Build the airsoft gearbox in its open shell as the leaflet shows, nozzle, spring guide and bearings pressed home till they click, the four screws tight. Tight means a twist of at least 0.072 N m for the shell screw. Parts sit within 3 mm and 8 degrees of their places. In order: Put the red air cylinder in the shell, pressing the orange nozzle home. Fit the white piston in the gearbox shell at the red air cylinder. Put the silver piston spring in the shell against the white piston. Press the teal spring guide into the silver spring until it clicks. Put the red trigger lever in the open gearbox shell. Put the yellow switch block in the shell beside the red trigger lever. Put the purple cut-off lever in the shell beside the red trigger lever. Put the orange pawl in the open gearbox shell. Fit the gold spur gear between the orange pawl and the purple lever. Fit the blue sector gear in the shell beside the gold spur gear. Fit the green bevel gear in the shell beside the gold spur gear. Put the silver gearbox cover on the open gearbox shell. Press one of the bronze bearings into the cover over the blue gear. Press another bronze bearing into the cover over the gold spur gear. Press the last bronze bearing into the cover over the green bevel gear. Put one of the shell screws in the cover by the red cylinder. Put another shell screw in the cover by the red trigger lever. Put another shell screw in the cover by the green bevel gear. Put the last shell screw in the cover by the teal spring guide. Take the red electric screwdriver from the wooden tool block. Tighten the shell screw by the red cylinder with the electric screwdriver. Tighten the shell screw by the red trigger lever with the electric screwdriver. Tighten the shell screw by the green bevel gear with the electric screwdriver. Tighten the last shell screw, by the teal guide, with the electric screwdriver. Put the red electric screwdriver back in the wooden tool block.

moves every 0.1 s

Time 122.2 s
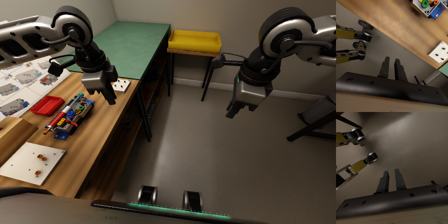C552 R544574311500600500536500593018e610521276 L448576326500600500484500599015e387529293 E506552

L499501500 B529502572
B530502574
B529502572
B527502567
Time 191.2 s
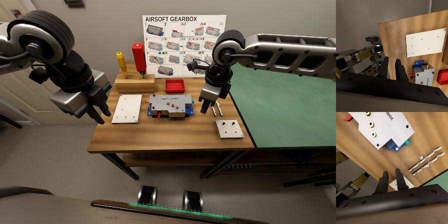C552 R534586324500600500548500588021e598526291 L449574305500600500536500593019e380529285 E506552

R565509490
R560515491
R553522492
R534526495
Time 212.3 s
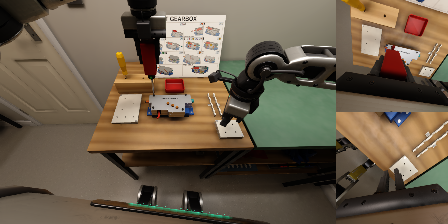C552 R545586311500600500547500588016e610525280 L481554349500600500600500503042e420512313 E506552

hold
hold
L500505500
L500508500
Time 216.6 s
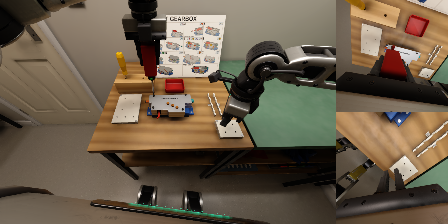C552 R545586311500600500547500588016e609525280 L481555349500600500600500506042e420512313 E506552

L500496501
L500492500
L500487496501500500500
L500486489
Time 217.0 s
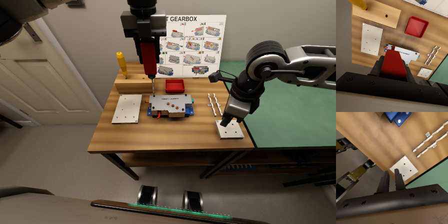C552 R545586311500600500547500588016e609525280 L481553349500600500600500508042e420511312 E506552

L501490472500502500500
L502496458500504500500
L501500461500504500500
L501502474
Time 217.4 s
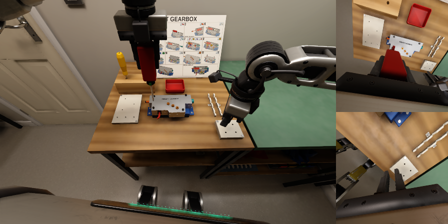C552 R545586311500600500547500588016e610525280 L482550335500600501600500504042e415510310 E506552

L500502488499501500500
hold
L500500499
hold
hold
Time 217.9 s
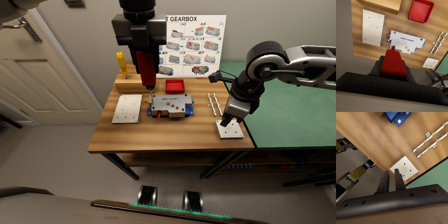C552 R545586311500600500547500588016e610525280 L482551332500600500600500503042e414510310 E506552

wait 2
L500501500
L500504500
L500505500
L500504501
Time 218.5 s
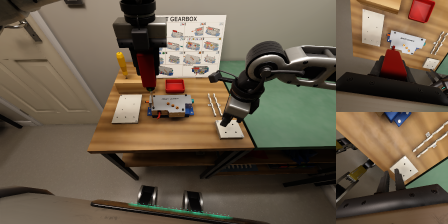C552 R545586311500600500547500588016e610525280 L482553332500600500600500503042e414511310 E506552

L500504501
L500504500
L500503500
hold
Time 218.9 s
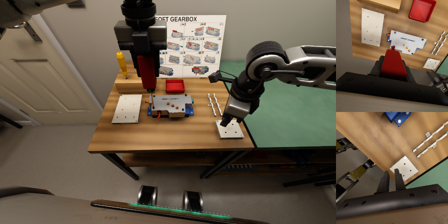C552 R545586311500600500547500588016e610525280 L482554332500600500600500503042e414512310 E506552

hold
L500505500
L500508500
L500509500
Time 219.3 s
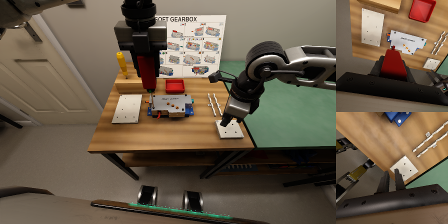C552 R545586311500600500547500588016e609525281 L482554332500600500600500503042e414512311 E506552

hold
hold
L500510501
hold
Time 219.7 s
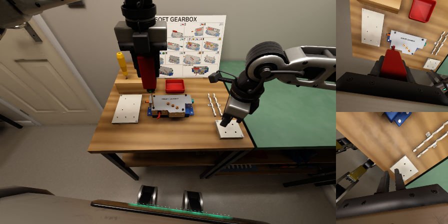C552 R545586311500600500547500588016e609525281 L482554332500600500600500503042e414512311 E506552

hold
hold
hold
L500510501
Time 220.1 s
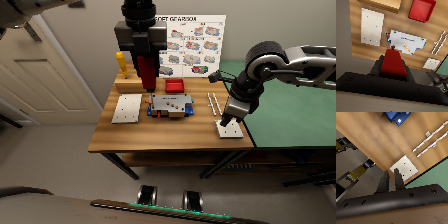C552 R545586311500600500547500588016e609525281 L482554332500600500600500503042e414512311 E506552

hold
hold
hold
L500510501
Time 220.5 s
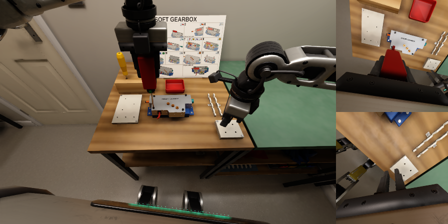C552 R545586311500600500547500588016e609525281 L482555332500600500600500503042e414512311 E506552

hold
hold
L500510501
hold
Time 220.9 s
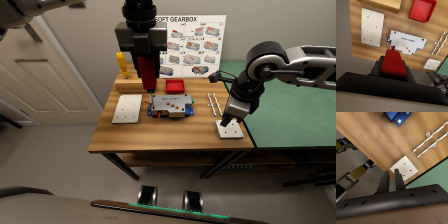C552 R545586311500600500547500588016e609525281 L482555332500600500600500503042e414512311 E506552

hold
L500510501
hold
L500510501
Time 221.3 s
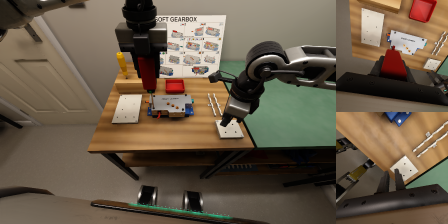C552 R545586311500600500547500588016e609525281 L482555332500600500600500503042e414512311 E506552

hold
hold
hold
hold
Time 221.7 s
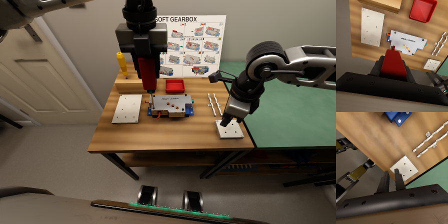C552 R545586311500600500547500588016e609525281 L482555332500600500600500504042e414512311 E506552

hold
hold
hold
L499509501
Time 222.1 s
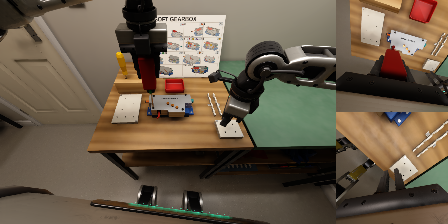C552 R545586311500600500547500588016e609525281 L482555332500600500600500506042e414512311 E506552

hold
hold
hold
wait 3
R506500500 L500505500500501500500
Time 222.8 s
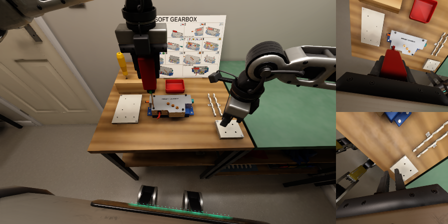C552 R545586311500600500547500588016e609525281 L482555332500600500600500505042e414513311 E506552

R514500499 L500502500500500500500e499497499
R526500497 L500500500500498500500
R533501496 L500498500500497500500
R529501497 L500494500
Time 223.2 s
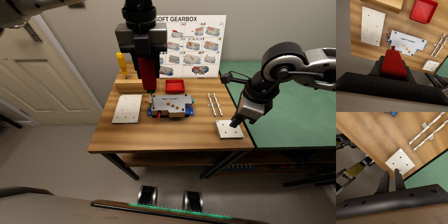C552 R554586310500600500547500588016e616525272 L482555332500600500600500508042e414511310 E506552

R519500498 L500491500
R509500498 L503488500
R503500499 L511487499
L529490498500501500500
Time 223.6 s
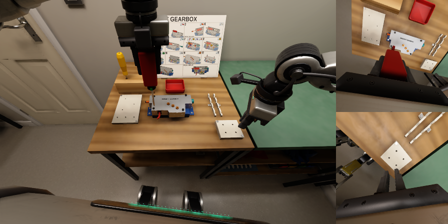C552 R559586309500600500547500588016e618526268 L484551332500600500600500508042e416509310 E506552

L546496497501502500500
L556499496501503500500
L554500496500503500500
L540501496
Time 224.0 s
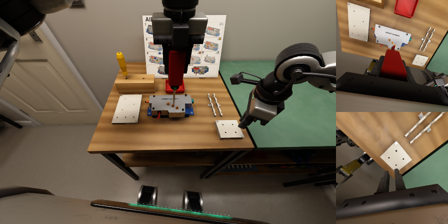C552 R559586309500600500547500588016e618526268 L504550331499600500600501504042e435508314 E506552

L524503498500502499500
R500500500 L511502499
hold
hold
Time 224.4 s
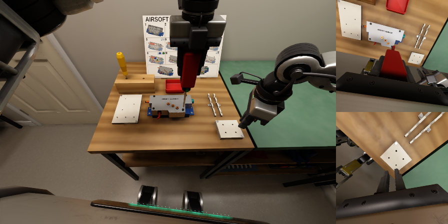C552 R559586309500600500547500588016e618526268 L511551330500600500600500503042e442508315 E506552

hold
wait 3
L500502500
L500504500
L500505499
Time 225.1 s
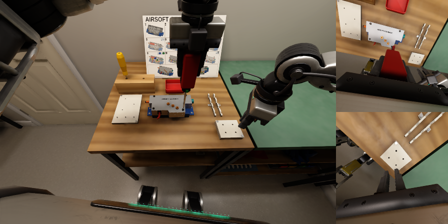C552 R560586309500600500547500588016e618526268 L511552330500600500600500503042e441509315 E506552

L500505499
L500505500
L500504500
L500502500
